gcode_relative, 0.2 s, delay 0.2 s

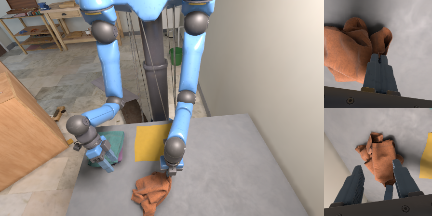R 562 -219 1014, 32 34 -88, -94 1 -34, 50. L 586 25 915, 5 -13 -99, 1 99 -13, 3. Base. Camera 842 20 1643, -68 0 -73, 7 100 -6

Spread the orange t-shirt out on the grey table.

T1 G91 G1 X0.4 Y-0.4 Z19.2
T2 G91 G1 X0.5 Y-0.2 Z19.4 A0.0 B0.0 C0.0 S4.6
